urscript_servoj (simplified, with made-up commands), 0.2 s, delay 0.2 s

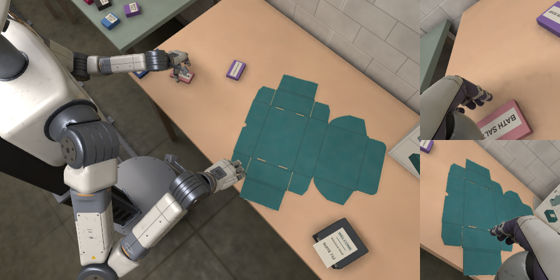R joints -44 29 51 144 57 -77 -1, 277 -408 1020, 0 0 -100, 100 0 0, 96, tips 15 -12 123, 21 106 124, 4 106 125, -13 107 122, -28 104 102. L joints 15 13 -44 99 -15 -86 67, 496 88 839, 0 0 -100, -92 -39 0, 79, tips 15 -2 124, 21 -95 127, 4 -96 125, -12 -96 122, -28 -90 109. Torso joints 812. Camera 140 -618 1933, 20 33 -92, 75 -66 -7
right: servoj([-0.7719, 0.5029, 0.8911, 2.5096, 0.9935, -1.3441, -0.0145])
right: rq_move(0)
right: set_thumb([0.015, -0.012, 0.123])
right: set_index([0.021, 0.106, 0.124])
right: set_middle([0.004, 0.106, 0.125])
right: set_ring([-0.013, 0.107, 0.122])
right: set_little([-0.028, 0.104, 0.102])
left: servoj([0.2547, 0.2204, -0.7706, 1.7362, -0.2551, -1.5071, 1.1615])
left: rq_move(46)
left: set_thumb([0.015, -0.002, 0.124])
left: set_index([0.021, -0.095, 0.127])
left: set_middle([0.004, -0.096, 0.125])
left: set_ring([-0.012, -0.096, 0.122])
left: set_little([-0.028, -0.090, 0.109])
set_torso([0.812])

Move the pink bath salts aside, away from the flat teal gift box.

left: servoj([0.2380, 0.2160, -0.7768, 1.6727, -0.2732, -1.4368, 1.1855])
left: rq_move(67)
left: set_thumb([0.015, -0.010, 0.124])
left: set_index([0.021, -0.104, 0.125])
left: set_middle([0.004, -0.088, 0.125])
left: set_ring([-0.012, -0.088, 0.122])
left: set_little([-0.028, -0.082, 0.109])
